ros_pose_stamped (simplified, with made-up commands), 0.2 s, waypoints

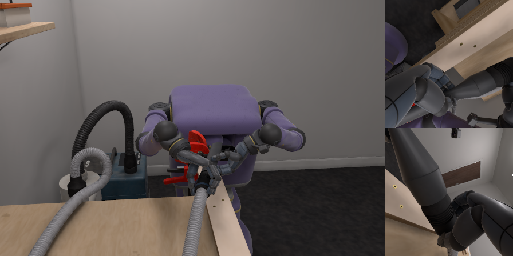R 821 -149 1004, 58 3 -82, 40 86 31, 35, tips 12 12 106, 26 62 108, 7 62 108. L 673 -94 1011, 9 -99 10, 14 11 98, 8, tips 15 -29 105, 26 -53 106, 7 -53 106. Camera 1590 -270 1491, -93 11 -36, 11 99 1
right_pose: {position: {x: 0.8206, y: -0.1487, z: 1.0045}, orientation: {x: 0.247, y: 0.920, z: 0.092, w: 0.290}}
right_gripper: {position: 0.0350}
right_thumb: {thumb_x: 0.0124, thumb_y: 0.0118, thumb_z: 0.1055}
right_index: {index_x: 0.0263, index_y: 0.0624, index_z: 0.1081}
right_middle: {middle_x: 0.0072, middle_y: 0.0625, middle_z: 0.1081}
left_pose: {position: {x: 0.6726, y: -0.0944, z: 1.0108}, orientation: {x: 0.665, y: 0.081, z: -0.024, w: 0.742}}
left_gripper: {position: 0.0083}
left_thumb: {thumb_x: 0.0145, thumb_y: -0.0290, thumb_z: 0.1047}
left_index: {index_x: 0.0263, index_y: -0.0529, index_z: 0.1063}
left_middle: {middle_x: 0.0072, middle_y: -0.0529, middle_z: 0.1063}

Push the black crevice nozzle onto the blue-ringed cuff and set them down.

right_pose: {position: {x: 0.8147, y: -0.1428, z: 1.0067}, orientation: {x: 0.240, y: 0.922, z: 0.095, w: 0.287}}
right_gripper: {position: 0.0203}
right_thumb: {thumb_x: 0.0217, thumb_y: 0.0616, thumb_z: 0.0836}
right_index: {index_x: 0.0263, index_y: 0.0263, index_z: 0.0886}
right_middle: {middle_x: 0.0072, middle_y: 0.0383, middle_z: 0.0986}
left_pose: {position: {x: 0.6858, y: -0.0950, z: 1.0104}, orientation: {x: 0.663, y: 0.084, z: -0.015, w: 0.744}}
left_gripper: {position: 0.0000}
left_thumb: {thumb_x: 0.0223, thumb_y: -0.0669, thumb_z: 0.0818}
left_index: {index_x: 0.0263, index_y: -0.0249, index_z: 0.0888}
left_middle: {middle_x: 0.0072, middle_y: -0.0368, middle_z: 0.0993}
